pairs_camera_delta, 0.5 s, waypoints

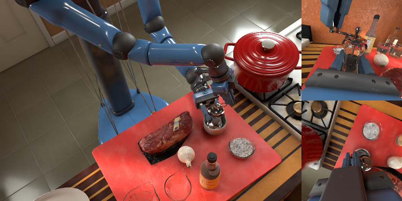R 291 -5 1034, 43 62 66, -40 78 -48, 10. L 253 65 1093, 28 76 -58, -95 30 -6, 45. Camera 1046, -12 -57 -81

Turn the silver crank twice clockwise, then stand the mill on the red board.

R: position x=-22 y=+55 z=-34 rotation rx=-0.3 ry=-0.1 rz=+0.1 grip=-2 | L: position x=+1 y=+0 z=+3 rotation rx=-0.1 ry=-0.4 rz=+0.1 grip=-10
